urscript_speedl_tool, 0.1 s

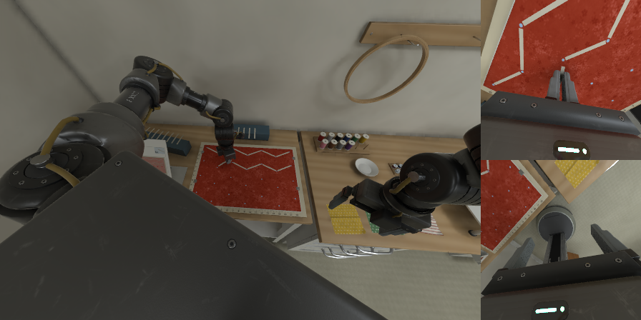R 292 410 105, 0 100 0, 85 0 -53, 110. L -62 671 450, 0 100 0, 38 0 -92, 6. Base. Head 32 56. Camera 1519, 0 83 56, 100 0 0

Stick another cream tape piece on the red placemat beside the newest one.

speedl(in_tool([0.000, 0.000, 0.000, 0.00, 0.00, 0.00]), a=5) # right
rq_move(0) # right
speedl(in_tool([0.000, 0.000, 0.000, 0.00, 0.00, 0.00]), a=5) # left
rq_move(239) # left
set_base([0.000, 0.000, 0.00])
set_head([0.00, 0.00])
